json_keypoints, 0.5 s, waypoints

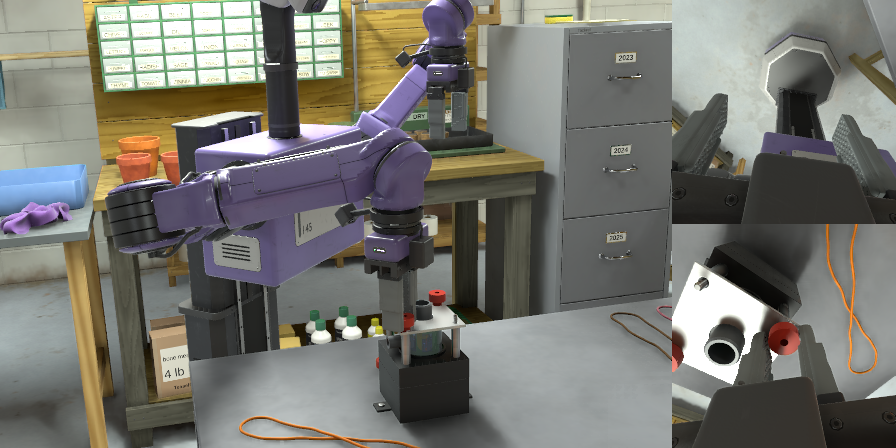R 470 -359 147, 1 0 -100, -2 -100 0, 27. L 325 151 321, 0 0 -100, 0 -100 0, 94. Base. Camera 921 -1252 550, -50 82 -26, 86 51 -4
{"right": {"points": [468.8, -358.8, 266.7, 470.0, -335.7, 146.7, 469.1, -382.2, 146.8]}, "left": {"points": [325.2, 151.3, 441.5, 325.1, 94.4, 321.4, 325.0, 208.4, 321.5]}, "base": [0.0, 0.0, 0.000]}

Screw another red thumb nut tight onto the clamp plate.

{"right": {"points": [491.5, -365.7, 267.0, 492.2, -342.7, 147.0, 491.3, -389.3, 147.1]}, "left": {"points": [324.5, 152.6, 441.5, 324.5, 95.5, 321.5, 324.5, 209.5, 321.5]}, "base": [-0.1, 0.0, 0.002]}
